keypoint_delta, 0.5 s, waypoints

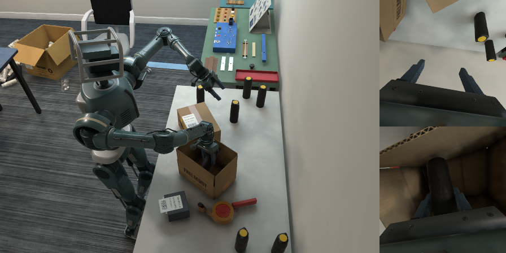R 52 1321 978, 8 97 -22, -70 21 68, 51. L 127 1126 1288, 64 74 -20, 30 0 95, 85. Base. Camera 1496, -3 73 68, 100 4 0

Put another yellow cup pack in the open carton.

R507593507485499491491498485 L500499500
